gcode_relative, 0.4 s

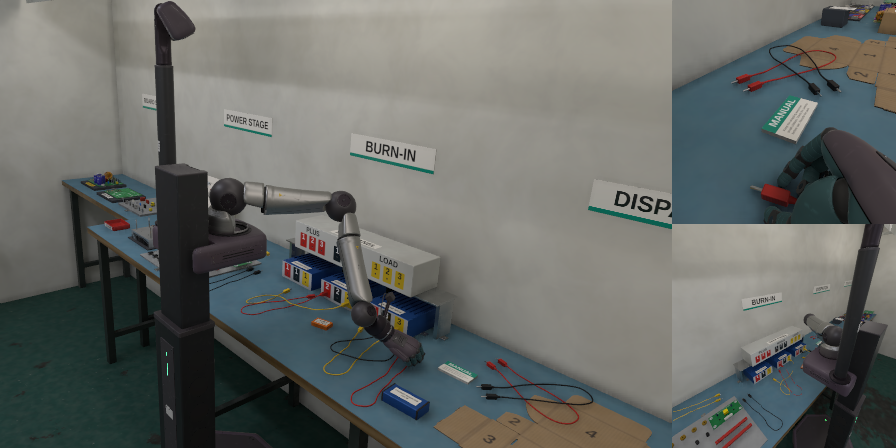R 423 -486 15, 56 12 -82, 21 -98 0, 12, tips 15 28 124, 15 66 126, 7 43 74, -10 40 66, -21 40 59. Base. Camera -786 -1359 887, 66 69 -29, 73 -68 5

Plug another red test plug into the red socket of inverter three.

G91 G1 X0.2 Y-0.2 Z1.2 A0.0 B0.0 C0.0 S4.1
M100 (thumb) -0.1 4.2 0.2
M100 (index) 0.6 -6.1 0.8
